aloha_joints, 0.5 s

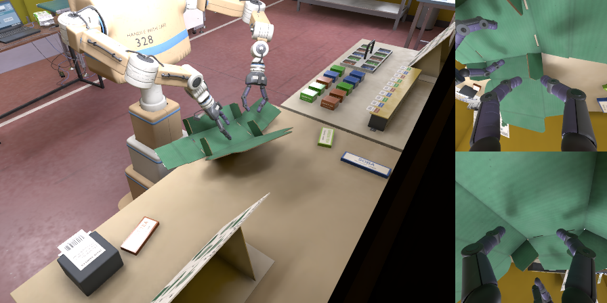R joints 76 -1 -112 82 -40 -31 32, 421 49 45, 40 35 -85, -67 75 0, 90, tips 0 -53 146, 0 53 147. L joints 77 33 -86 86 -56 -5 13, 488 138 129, 24 -45 -86, 60 77 -23, 32, tips 0 24 146, 0 -24 147. Torso joints 607. Base. Camera 1100 -811 831, -48 60 -64, 79 62 -1
[1.343, 0.584, -1.494, 1.509, -0.980, -0.081, 0.235, 0.25, 0.000, 0.024, 0.146, 0.000, -0.024, 0.147, 1.331, -0.021, -1.952, 1.436, -0.693, -0.544, 0.558, 0.71, 0.000, -0.053, 0.146, 0.000, 0.053, 0.147, 0.607, 0.000, 0.000, 0.000]

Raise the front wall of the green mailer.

[1.350, 0.465, -1.493, 1.354, -1.052, -0.072, 0.379, 0.25, 0.000, 0.025, 0.146, 0.000, -0.023, 0.147, 1.289, -0.027, -1.981, 1.390, -0.634, -0.544, 0.510, 0.71, 0.000, -0.054, 0.146, 0.000, 0.053, 0.147, 0.607, 0.000, 0.000, 0.000]
